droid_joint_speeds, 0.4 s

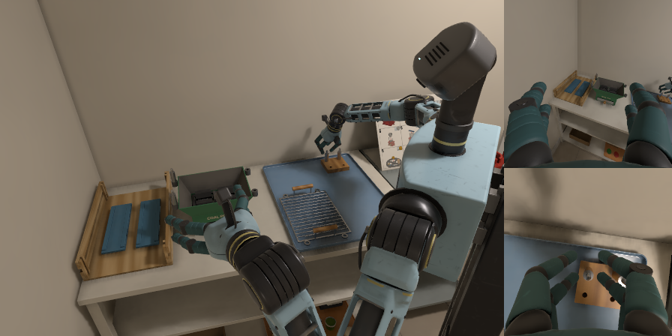R joints 58 68 -72 67 -113 55 -48, 551 -571 88, 34 -25 -91, -59 -81 0, 28, tips 19 -22 131, 19 22 131, -19 22 131, -19 -22 131. L joints -1 42 68 132 -80 89 -97, 368 393 490, 88 -43 -21, -43 -90 6, 112, tips 19 66 131, 19 -66 131, -19 -66 131, -19 66 131. Torso joints 798. Base. Camera 13 743 897, 49 -68 -54, -83 -55 -6

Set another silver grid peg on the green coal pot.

[-0.06, -0.06, -0.01, -0.09, 0.00, -0.09, -0.01, 0.75, 0.000, 0.000, 0.000, 0.000, 0.000, 0.000, 0.000, 0.000, 0.000, 0.000, 0.000, 0.000, 0.00, 0.00, 0.00, 0.00, 0.00, 0.00, 0.00, 0.00, 0.000, 0.000, 0.000, 0.000, 0.000, 0.000, 0.000, 0.000, 0.000, 0.000, 0.000, 0.000, 0.000, 0.000, 0.000, 0.000]
